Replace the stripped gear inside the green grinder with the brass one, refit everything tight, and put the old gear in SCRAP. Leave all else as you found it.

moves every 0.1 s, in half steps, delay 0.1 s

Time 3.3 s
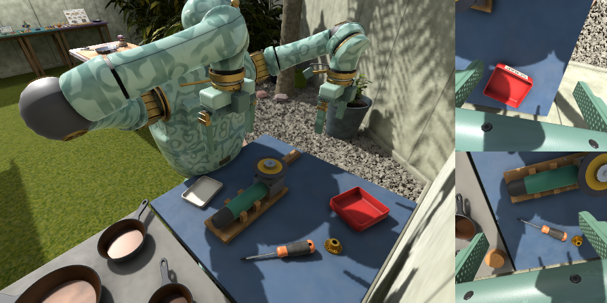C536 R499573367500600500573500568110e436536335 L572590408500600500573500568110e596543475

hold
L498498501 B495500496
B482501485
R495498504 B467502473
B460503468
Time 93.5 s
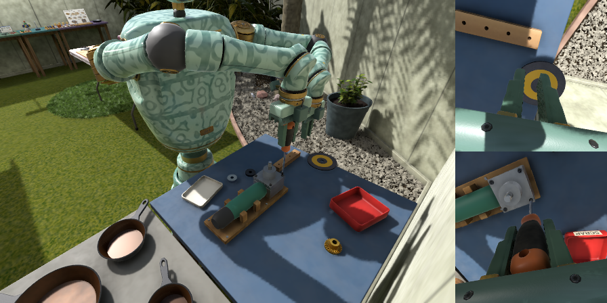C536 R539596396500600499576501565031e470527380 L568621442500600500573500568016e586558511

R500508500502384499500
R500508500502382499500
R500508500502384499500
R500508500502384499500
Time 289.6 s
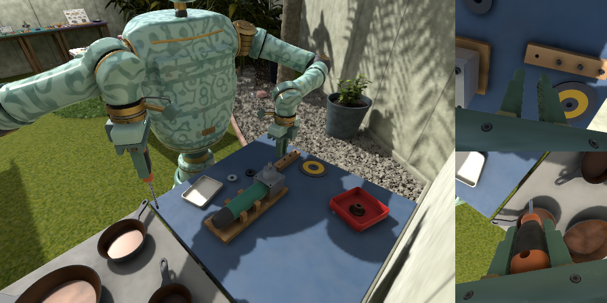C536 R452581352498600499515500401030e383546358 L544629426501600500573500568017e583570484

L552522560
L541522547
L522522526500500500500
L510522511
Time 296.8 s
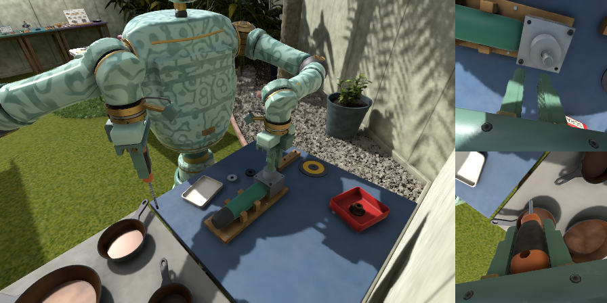C536 R452581352498600499515500401030e383546358 L530614392501600499573500568017e569563453

L538508590
L537526593e540520585
L536540591
L538548590
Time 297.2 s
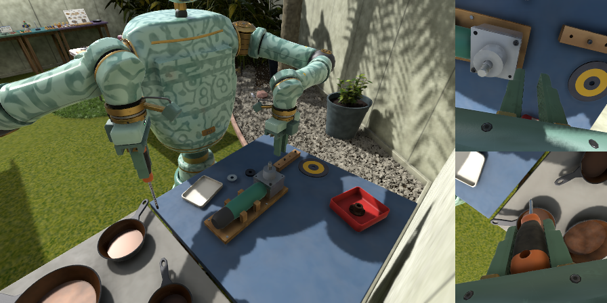C536 R452581352498600499515500401030e383546358 L538616411501600499573500568017e580564470

L536550585
L530550574
L523550556
L513548534
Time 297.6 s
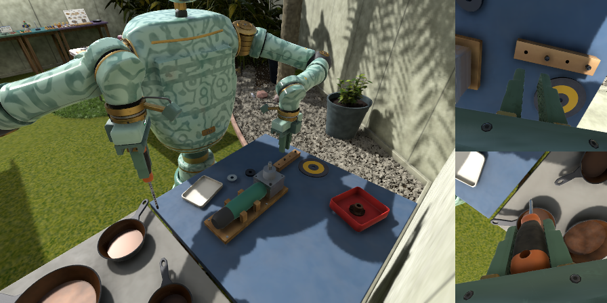C536 R452581352498600499515500401030e383546358 L546627429501600499573500568017e584569490

L505544513
L501532504
L500516500
L500506500
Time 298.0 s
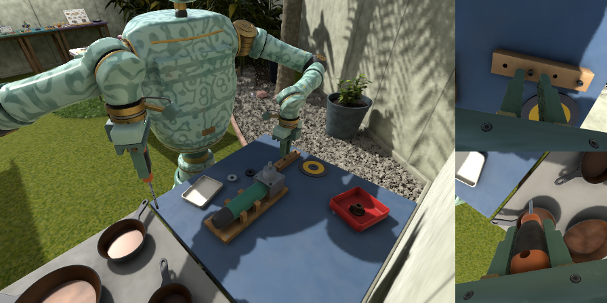C536 R452581352498600499515500401030e383546358 L548636434501600500573500568017e583574496

hold
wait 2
L500500500
L500510500
L498520501
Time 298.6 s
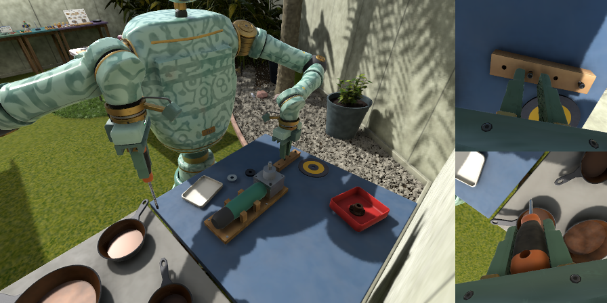C536 R452581352498600499515500401030e383546358 L548637433501600500573499568017e583574496

L498520501
L500514500
hold
hold
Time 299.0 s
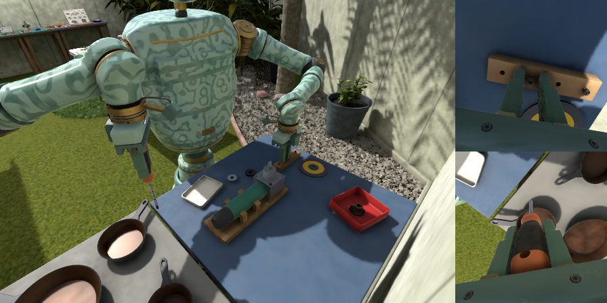C536 R452581352498600499515500401030e383546358 L548641433501600500573499568017e582576496

L500498500500500500483
hold
hold
L499500503
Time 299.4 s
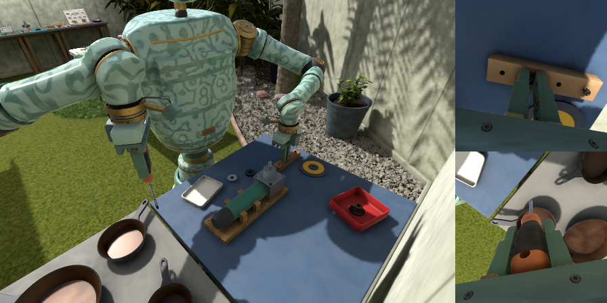C536 R452581352498600499515500401030e383546358 L548641433501600500573499568007e582576496

hold
hold
hold
L500484500
L499468498
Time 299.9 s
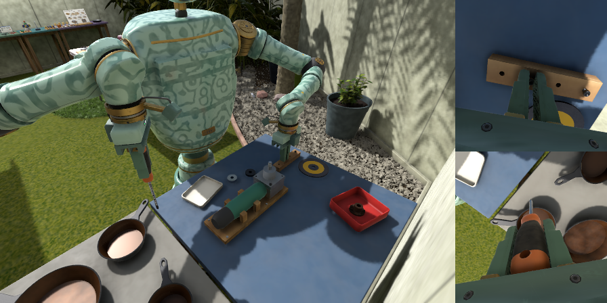C536 R452581352498600499515500401030e383546358 L548641434501600500573499568007e583576496

L490458489
L478452476
L461450457
L443452438e484490412
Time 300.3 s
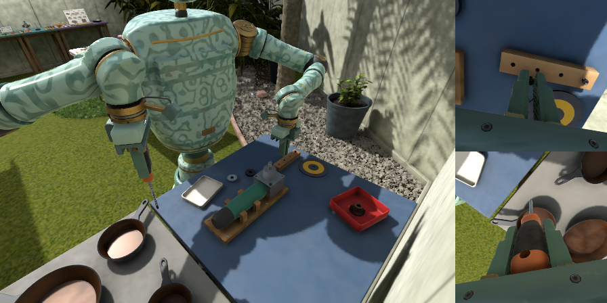C536 R452581352498600499515499401030e383546358 L546633431501600500573500568007e583572492

L435452428
L431450423
L433458423
L434470424
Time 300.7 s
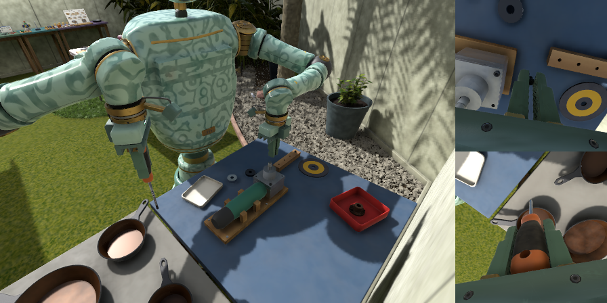C536 R452581352498600499515500401030e383546358 L532622415501600500573499568007e578568470

L439490433e449500427
L449506444e452514445
L468518465
L486524484
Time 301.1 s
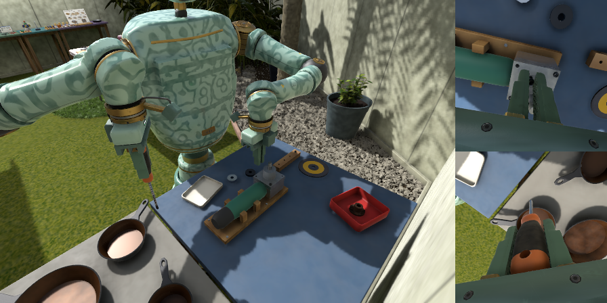C536 R452581352498600499515500401030e383546358 L519619400501600501573499568007e568566453

L497520497
L500514500
hold
hold
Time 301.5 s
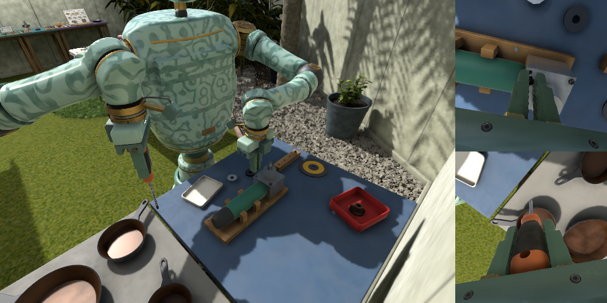C536 R452581352498600499515500401030e383546358 L517623398501600500573499568007e565570451

hold
L501504502
L500510500
L500512500
